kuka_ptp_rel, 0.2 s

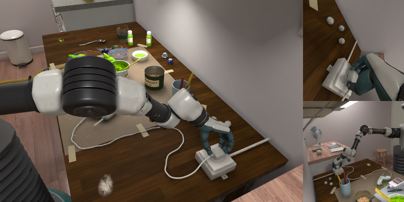R joints -47 119 77 59 -36 73, 471 -710 67, -28 -35 -89, 78 -63 0, 32, tips 15 22 124, 21 69 125, 3 70 125, -13 67 121, -28 66 109. Torso joints 228. Camera -38 -723 662, 68 35 -65, 47 -88 1

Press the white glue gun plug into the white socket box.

PTP_REL {A1 -1.25, A2 0.38, A3 -0.70, A4 1.23, A5 1.02, A6 0.31}
GRIP(17.4)
